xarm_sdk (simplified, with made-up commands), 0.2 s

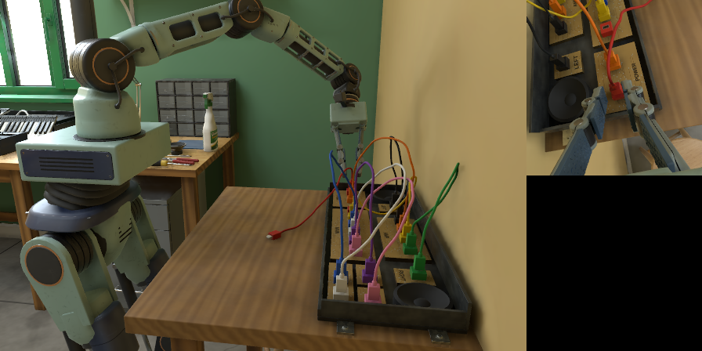R 552 239 79, 8 -65 -76, -100 -4 -7, 24. Base. Camera 517 -849 384, -17 94 -29, 98 17 -1
arm.set_servo_cartesian([552.0, 239.3, 78.6, -174.7, -40.6, -91.2])
arm.set_gripper_position(147)
base.move(0.0, 0.0, 0.0)

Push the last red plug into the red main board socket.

arm.set_servo_cartesian([542.2, 246.0, 98.4, -164.5, -39.5, -92.0])
base.move(0.0, -0.2, 0.0)
